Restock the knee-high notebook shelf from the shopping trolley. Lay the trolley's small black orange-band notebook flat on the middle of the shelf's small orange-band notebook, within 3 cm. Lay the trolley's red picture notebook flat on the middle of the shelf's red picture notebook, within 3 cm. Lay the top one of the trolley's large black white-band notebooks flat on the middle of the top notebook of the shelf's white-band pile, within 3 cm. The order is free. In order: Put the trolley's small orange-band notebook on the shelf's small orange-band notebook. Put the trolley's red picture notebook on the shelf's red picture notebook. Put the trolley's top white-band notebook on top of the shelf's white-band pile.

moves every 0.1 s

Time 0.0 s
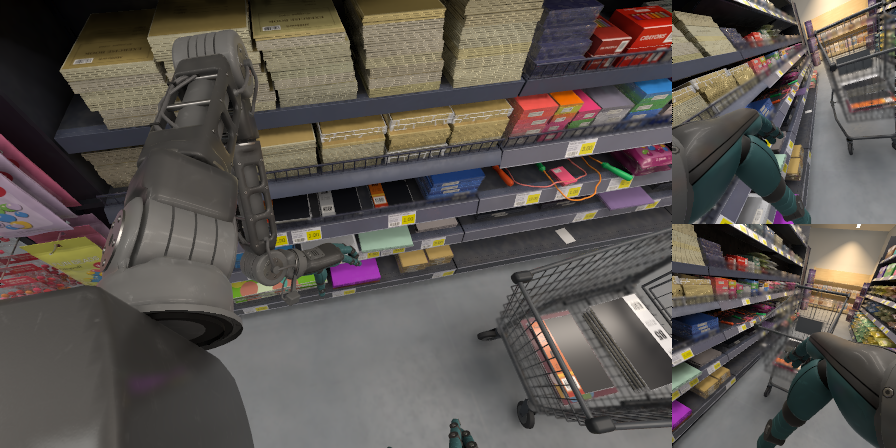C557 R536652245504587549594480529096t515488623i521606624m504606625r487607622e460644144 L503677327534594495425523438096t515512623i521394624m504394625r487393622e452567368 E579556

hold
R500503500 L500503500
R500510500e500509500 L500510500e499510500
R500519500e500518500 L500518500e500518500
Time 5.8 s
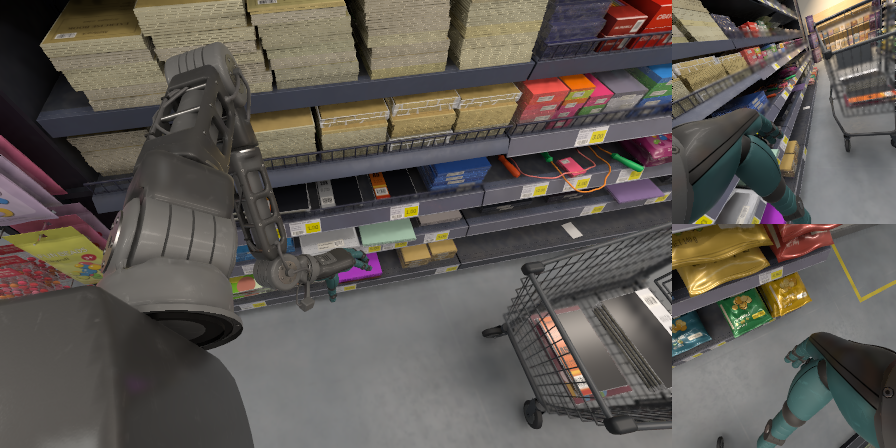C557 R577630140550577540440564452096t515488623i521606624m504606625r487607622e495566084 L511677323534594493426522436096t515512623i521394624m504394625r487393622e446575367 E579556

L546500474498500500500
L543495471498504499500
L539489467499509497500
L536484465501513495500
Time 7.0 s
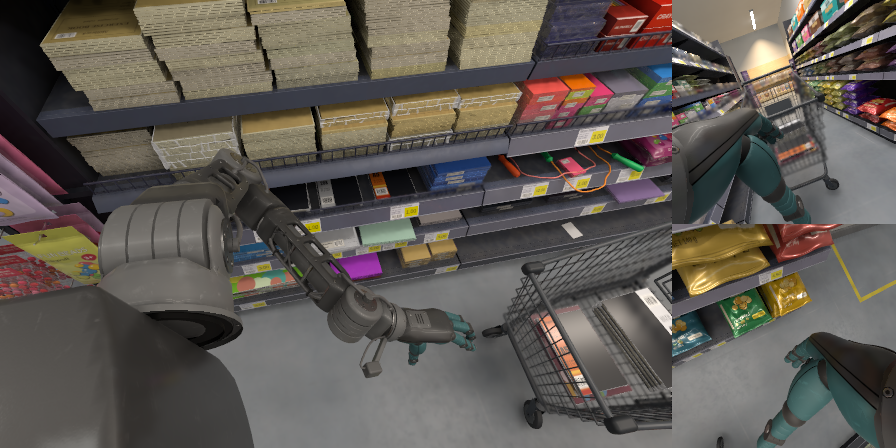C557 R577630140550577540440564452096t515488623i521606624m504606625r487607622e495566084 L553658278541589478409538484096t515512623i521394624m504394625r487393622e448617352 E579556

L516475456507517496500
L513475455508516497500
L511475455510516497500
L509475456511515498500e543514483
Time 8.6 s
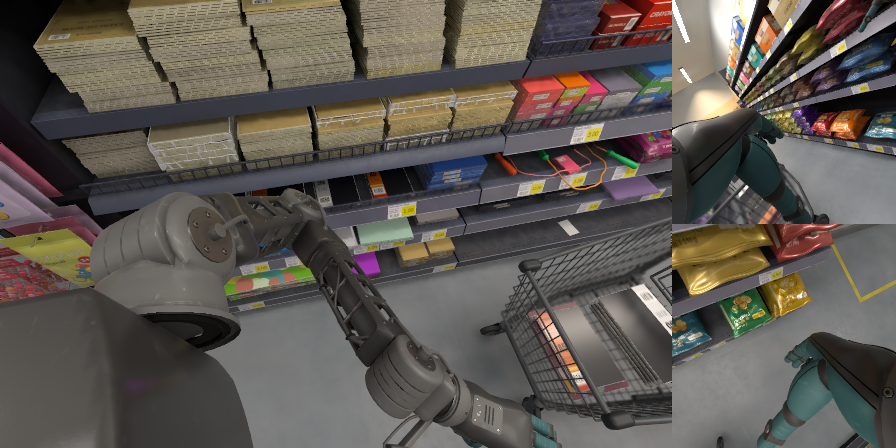C557 R579630142549577542442564450096t515488623i521606624m504606625r487607622e499566084 L560638245540591486414542530096t515512623i521394624m504394625r487393622e477628337 E577557

E432502
E401503
E374505
E352506
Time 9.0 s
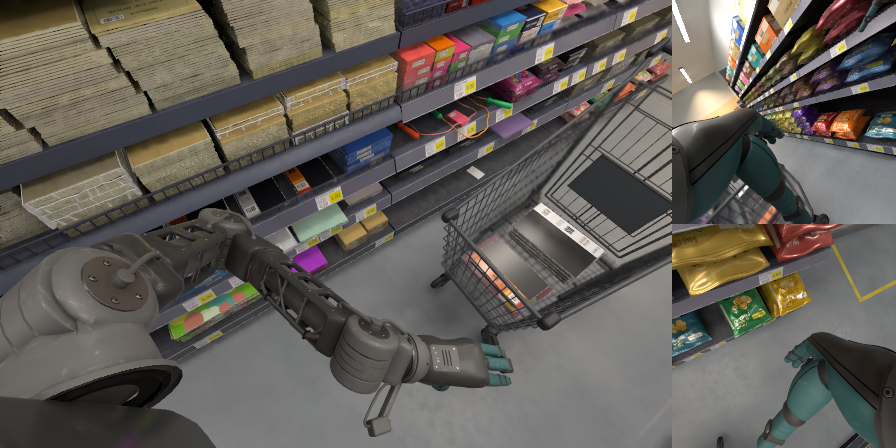C558 R608630181528577558466564431096t515488623i521606624m504606625r487607622e557566096 L550638268542591503409542494096t515512623i521394624m504394625r487393622e437628319 E554557

E337506
E330506
E330506
E339506
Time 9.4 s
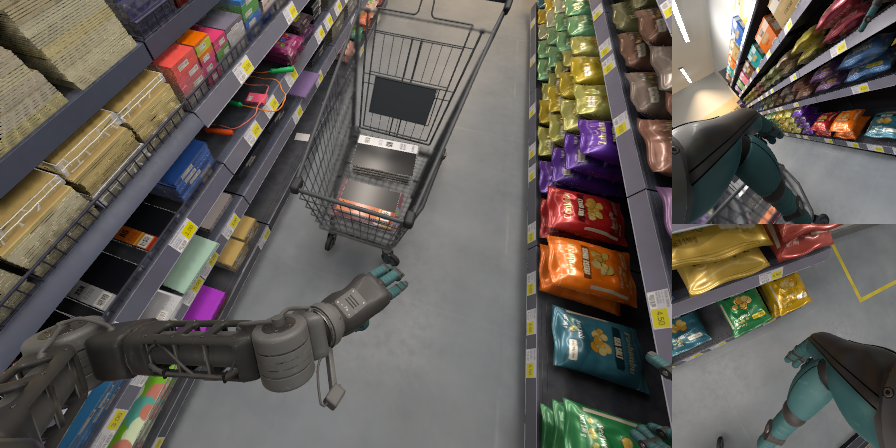C559 R615629264484577562519564426096t515488623i521606624m504606625r487607622e631565166 L514637292530591529435542436096t515512623i521394624m504394625r487393622e395628258 E513559

E355505
E378504
E406503
E439502
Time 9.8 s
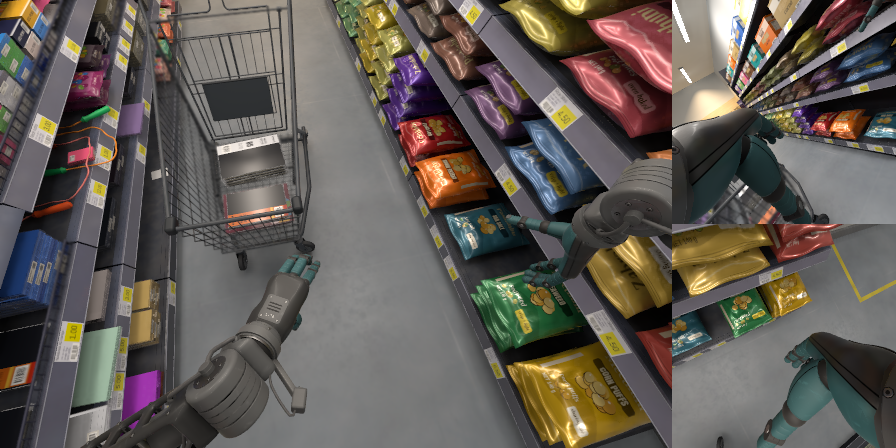C560 R585629316456577546553564444096t515488623i521606624m504606625r487607622e647565239 L483637292512591540474542413096t515512623i521394624m504394625r487393622e395627205 E484560

hold
hold
hold
hold
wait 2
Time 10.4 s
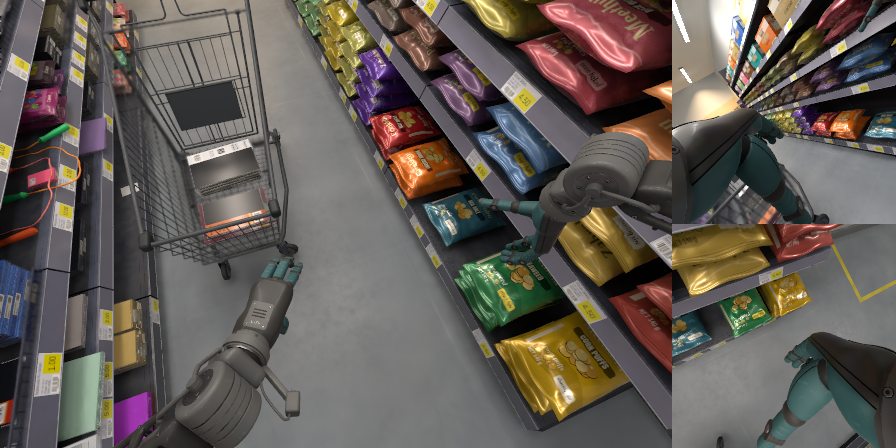C560 R579629322452577543557564448096t515488623i521606624m504606625r487607622e646565250 L478637291509591541481542411096t515512623i521394624m504394625r487393622e398627197 E480560

hold
B501500502
B505500509
B509500518
B515500528
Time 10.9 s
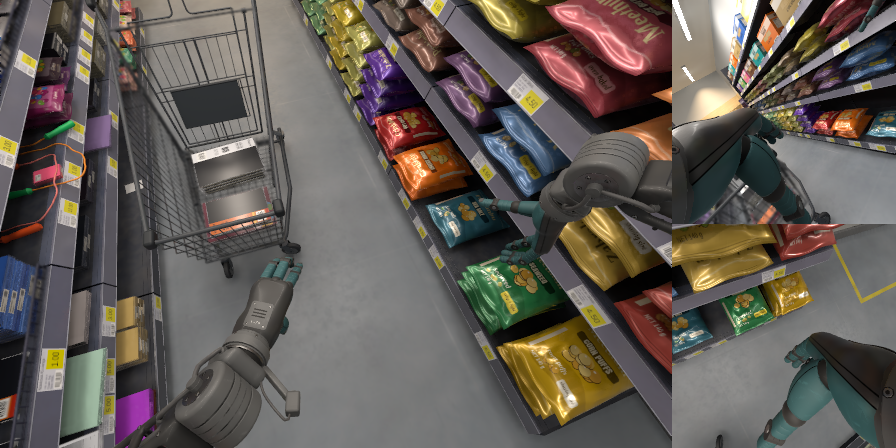C560 R579629322452577543557564448096t515488623i521606624m504606625r487607622e646565250 L479637291509591541481542411096t515512623i521394624m504394625r487393622e398627197 E480560

B520499537
B525499546
B529498554
B533496561
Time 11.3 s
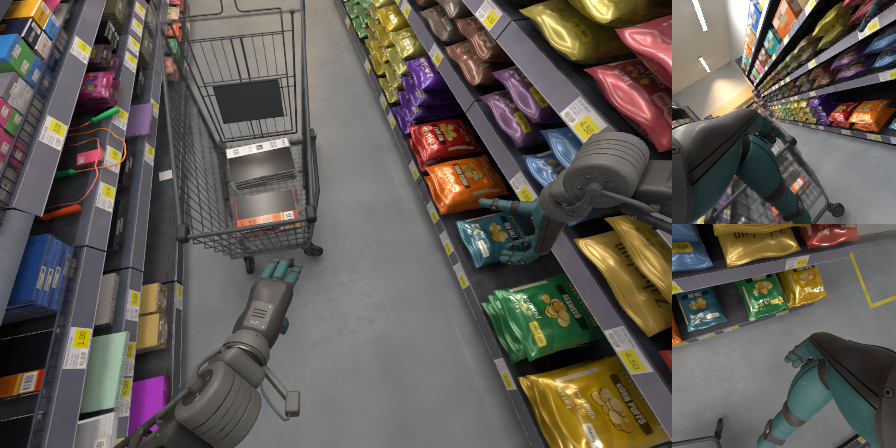C560 R579629322452577543557564448096t515488623i521606624m504606625r487607622e646565250 L479637291509591541481542411096t515512623i521394624m504394625r487393622e398627197 E480560

B537494567
B541492573
B544489578
B545486581
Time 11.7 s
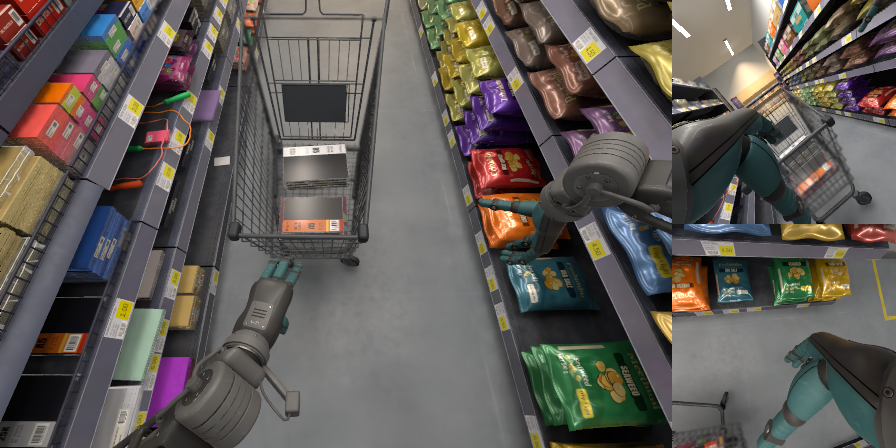C560 R579629322452577543557564448096t515488623i521606624m504606625r487607622e646565250 L478637291509591541481542411096t515512623i521394624m504394625r487393622e398627197 E480560

B546483583
B546480585
B545476586
B543474586
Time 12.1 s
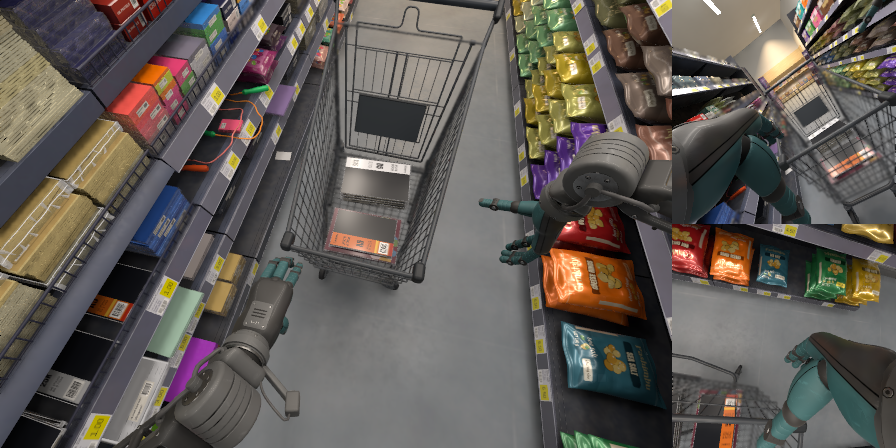C560 R578629322452577543557564448096t515488623i521606624m504606625r487607622e646565250 L478637291509591541481542411096t515512623i521394624m504394625r487393622e398627197 E480560

B541472584
B538471580
B533471576
B529471572
